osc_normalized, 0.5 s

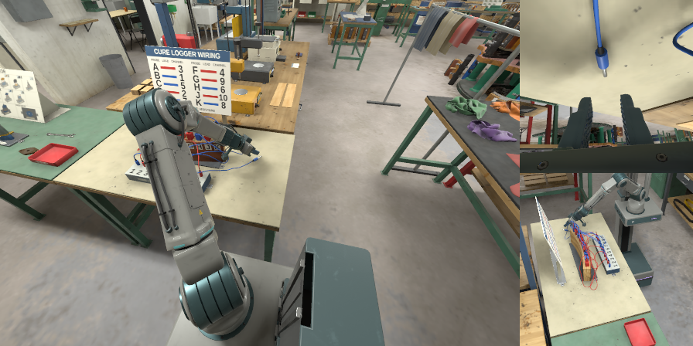R 130 -622 71, -41 -55 -73, 79 -61 2, 28. Base. Head -77 47. Camera -58 72 680, 15 -66 -73, -97 -22 0

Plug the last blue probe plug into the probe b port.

[0.002, 0.003, -0.063, 0.006, 0.029, 0.020, 0.48, 0.000, 0.000, 0.000, 0.000, 0.000]
